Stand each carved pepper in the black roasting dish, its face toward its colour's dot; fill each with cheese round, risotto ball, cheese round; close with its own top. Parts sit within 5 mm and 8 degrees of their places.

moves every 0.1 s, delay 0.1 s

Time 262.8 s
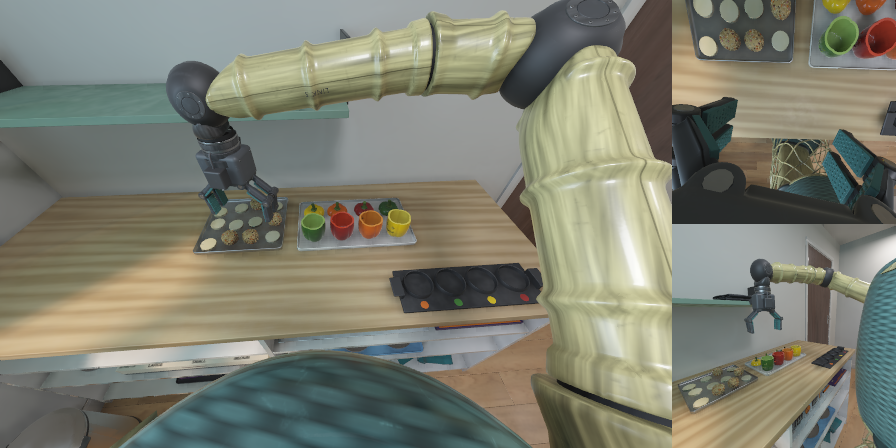C545 R453589342500600500598500482112e572519338 E511545

hold
R500503500
R500509499
R501520498
R501530498
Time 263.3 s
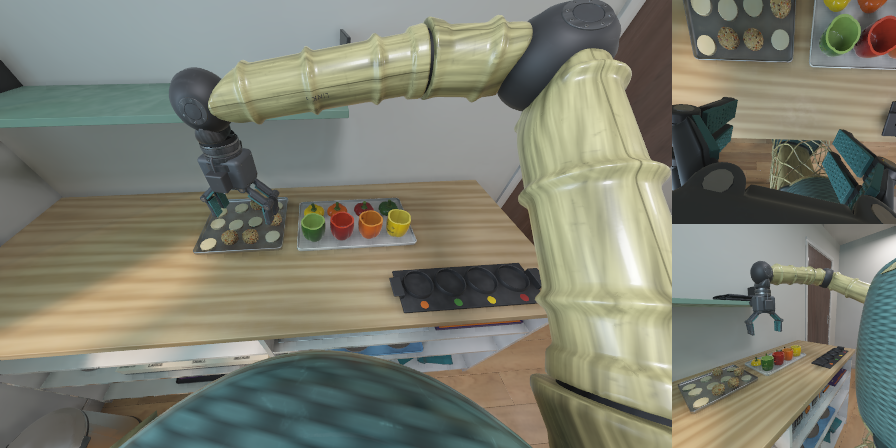C545 R453591341500600500598500482112e572520338 E511545

R502535497
R504534494
R509518485
R516495473
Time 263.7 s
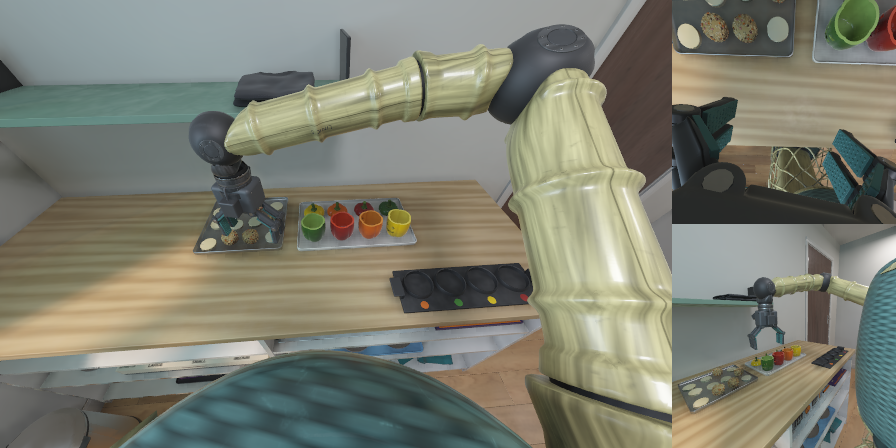C545 R455606339500600499598500482112e572525341 E511545

R522479464
R526475457
R529476453
R530479451
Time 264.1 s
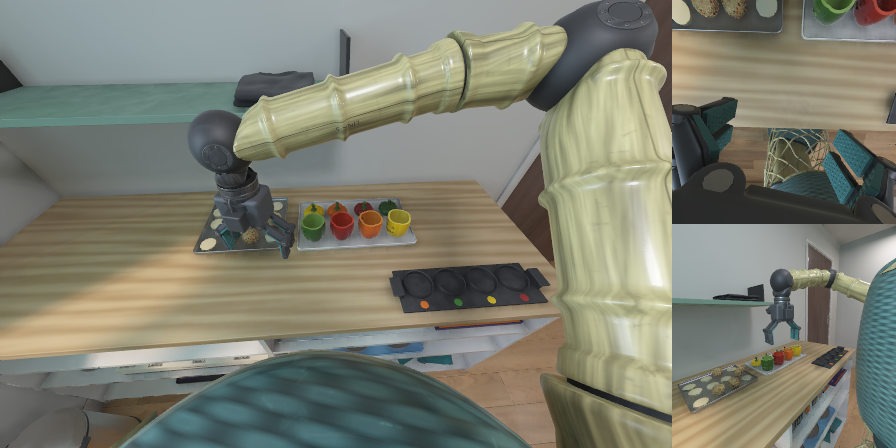C545 R464598323499600500598501482112e581520337 E511545

R528481454
R526484458
R520487467499500499500
R513491478
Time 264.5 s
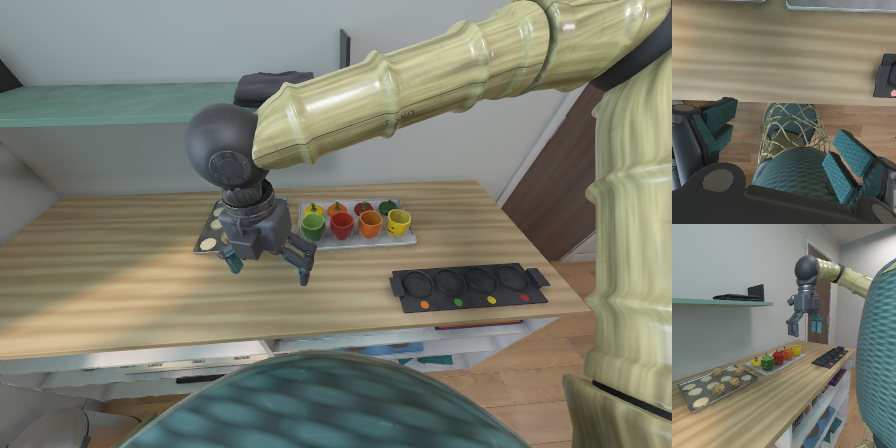C545 R476590304499600501598501482112e591512330 E511545

R507495489
R502498496
hold
hold
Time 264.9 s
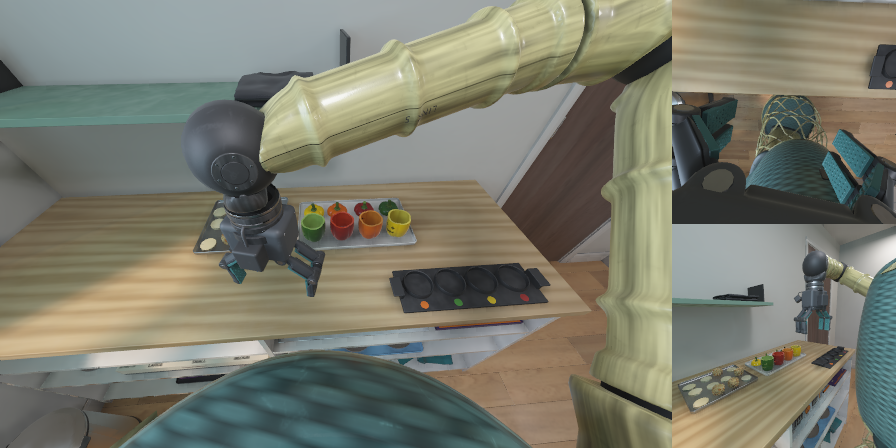C545 R479588300500600500598500482112e594509327 E511545

hold
hold
R499500501501501500500
R498501503501502501500
R497502505502502502500
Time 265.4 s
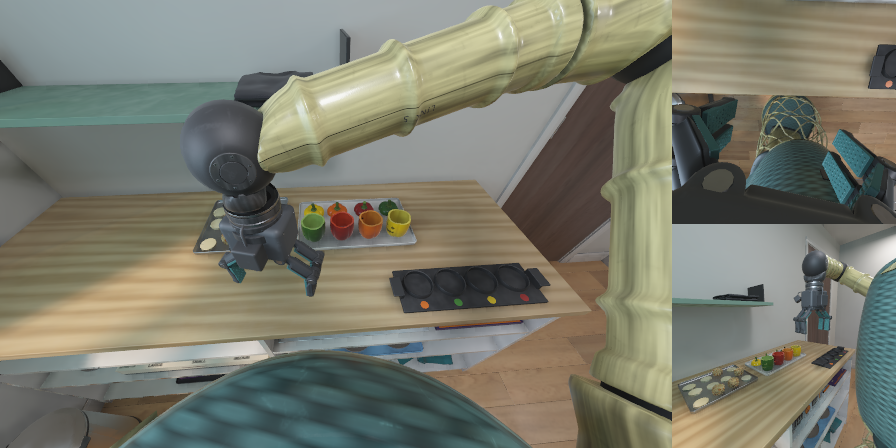C545 R479589300500600501598500481112e594509327 E511545

R496502508503503503500
R494501510503505505500
R493502513504506506500
R492502515505506506500e504502500
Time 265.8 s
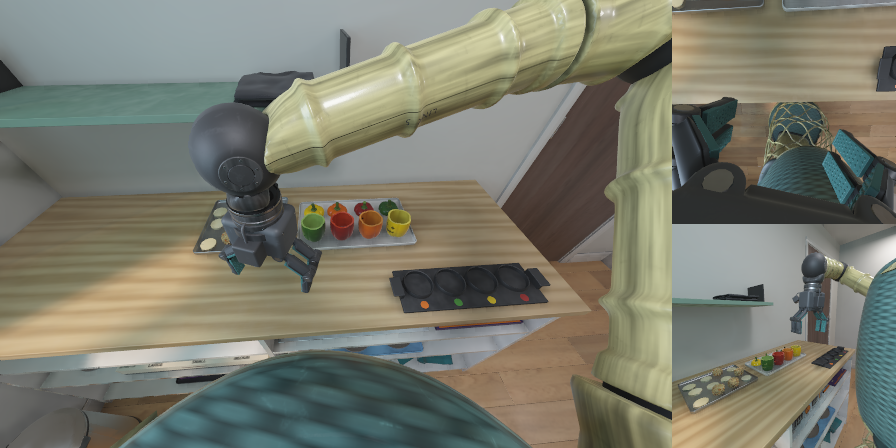C545 R477589304494600505597507475112e595509327 E511545

R491502517505507507500e505503501
R490502519505508508500e506503500
R490501520506508509500
R489500521506508511500
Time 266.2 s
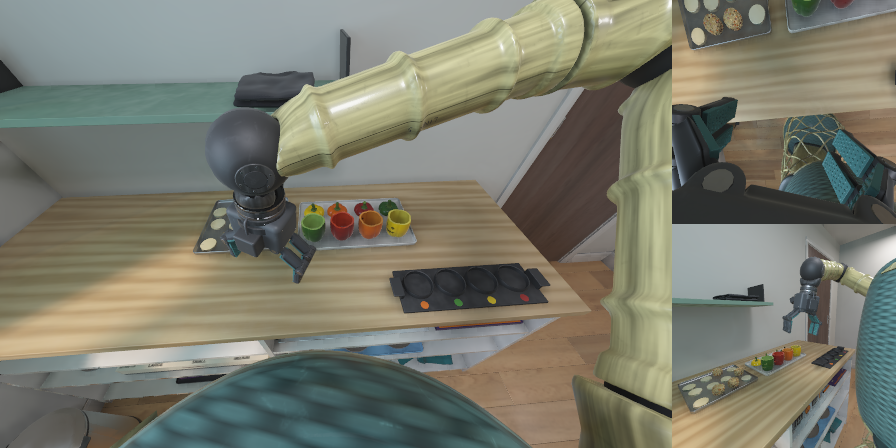C545 R473591312484598513592519466112e597510327 E511545

R488500523506509512500
R487499524506509512500
R487497525506509514500
R487496525506508515500
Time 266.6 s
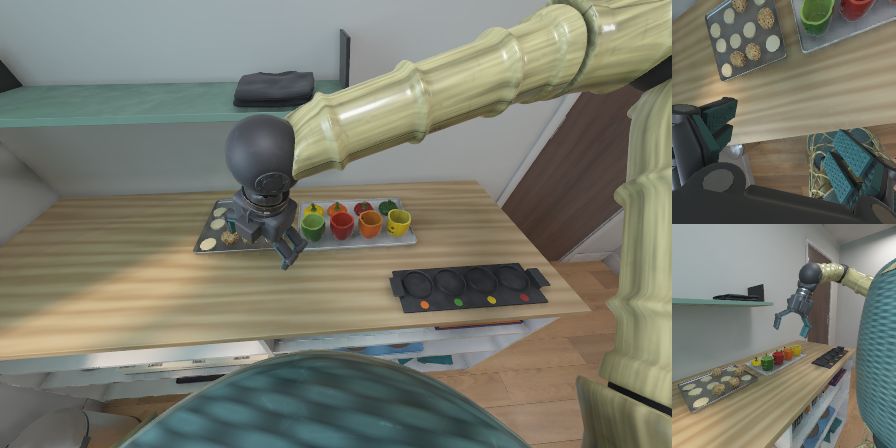C545 R467590322470592524582538456112e600511326 E511545

R488495525506508516500e510504498
R487493524506508516500e509501497
R487492523505507517500e510501496
R488491522504505518500e512504497
